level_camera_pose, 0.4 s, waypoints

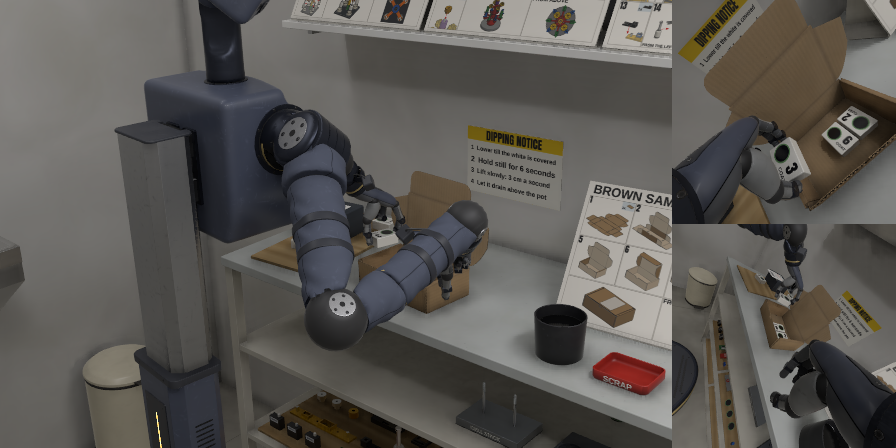R 172 716 1528, 0 99 14, -7 -14 99, 12, tips 16 28 125, 15 66 125, 7 44 74, -10 40 66, -21 39 60. L 75 763 1915, 0 100 -1, -87 0 -49, 53, tips 15 -10 124, 24 -78 125, 6 -78 125, -10 -43 56, -22 -42 51. Base. Camera 878, -2 36 93, 100 4 0
R543679632500599514493486599012t500500500i500500500m500500500r500500500l500500500 L519691729500600499413500451053t500500500i500500500m500500500r500500500l500500500 B500500500

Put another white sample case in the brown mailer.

R543679632500599514493486599013 L527706722500600500424500435038t501481498i500508499m500510498r500501500
